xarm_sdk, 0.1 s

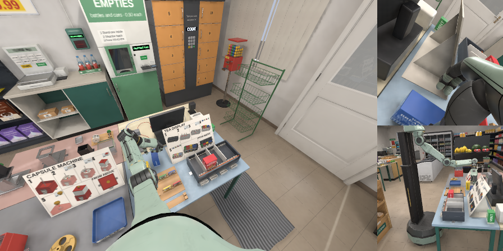R 731 19 133, 0 0 -100, -2 -100 0, 74, tips 20 9 149, 31 102 150, 8 102 150, -13 48 80. Base. Head -21 43. Camera 108 -29 922, 68 -26 -68, -35 -94 0
arm.set_servo_cartesian([731.0, 19.4, 132.7, -179.9, -0.1, -1.2])
arm.set_gripper_position(545)
arm.move_thumb(19.8, 9.4, 149.0)
arm.move_index(30.6, 102.5, 150.0)
arm.move_middle(8.0, 102.3, 149.9)
arm.move_ring(-13.3, 48.2, 79.8)
base.move(0.0, 0.0, 0.0)
head.move(-20.7, 43.1)

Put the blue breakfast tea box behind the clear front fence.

arm.set_servo_cartesian([731.0, 19.4, 116.6, -179.9, -0.1, -1.2])
arm.set_gripper_position(548)
arm.move_thumb(19.9, 9.1, 149.0)
arm.move_index(30.5, 102.7, 150.0)
arm.move_middle(8.0, 102.5, 149.9)
arm.move_ring(-13.3, 48.2, 80.3)
